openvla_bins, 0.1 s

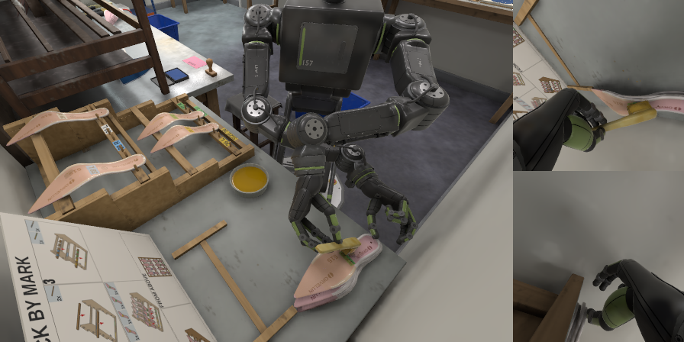R 315 155 603, -23 88 -42, 96 13 -26, 40, tips 14 19 124, 24 74 126, 6 74 125, -9 40 66, -21 39 60. L 152 138 500, 60 76 -26, 68 -65 -33, 3, tips 11 -39 123, 21 -55 127, 4 -58 126, -12 -59 121, -28 -65 110. Base. Camera 1387, -1 -67 -75

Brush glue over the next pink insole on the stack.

128 128 128 128 128 128 109 128 128 128 128 128 128 128 128 128 128 128 128 128 128 128 136 126 134 128 128 128 0 128 128 128 128 128 128 128 128 128 128 128 128 128 128 128 128 128 128
